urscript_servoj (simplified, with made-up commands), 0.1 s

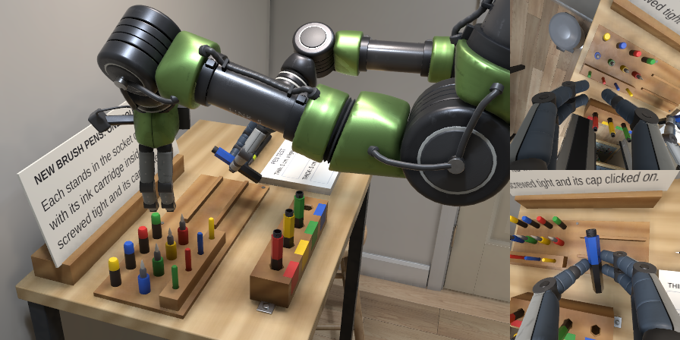R joints -4 -6 95 53 -70 63, 525 -87 107, 51 18 -84, 18 -98 -10, 14, tips 0 -15 145, 12 15 147, -12 16 146. L joints 1 9 96 37 -90 114, 542 159 171, 0 0 -100, 34 -94 0, 18, tips 0 18 146, 12 -17 147, -12 -17 147. Torso joints 822. Base. Camera 194 777 585, 29 -83 -47, -94 -33 1
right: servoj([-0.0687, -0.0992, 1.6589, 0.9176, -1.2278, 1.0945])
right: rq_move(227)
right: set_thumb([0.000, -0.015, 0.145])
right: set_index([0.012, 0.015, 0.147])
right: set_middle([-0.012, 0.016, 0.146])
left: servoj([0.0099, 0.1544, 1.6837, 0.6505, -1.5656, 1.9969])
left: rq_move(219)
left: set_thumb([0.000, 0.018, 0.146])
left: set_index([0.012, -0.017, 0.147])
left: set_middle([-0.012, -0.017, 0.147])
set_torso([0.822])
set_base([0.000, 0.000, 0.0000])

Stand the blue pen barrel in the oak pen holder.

right: servoj([-0.0094, -0.2637, 1.7024, 1.1345, -1.1395, 0.6618])
right: rq_move(255)
right: set_thumb([0.000, -0.007, 0.142])
right: set_index([0.012, 0.008, 0.144])
right: set_middle([-0.012, 0.009, 0.144])
left: servoj([0.0095, 0.1550, 1.6826, 0.6497, -1.5650, 1.9966])
left: rq_move(218)
set_base([0.000, 0.000, 0.0002])
